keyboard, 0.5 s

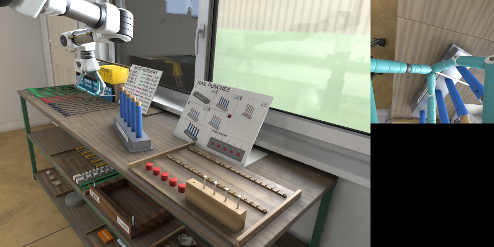R -415 357 1264, 10 99 5, 89 -12 45, 4, tips 0 -9 165, 7 2 167, -8 2 167. Base. Camera 509, 1 34 94, 100 -4 0

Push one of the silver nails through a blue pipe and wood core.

> d8 r3 w5 i1 l2 x4
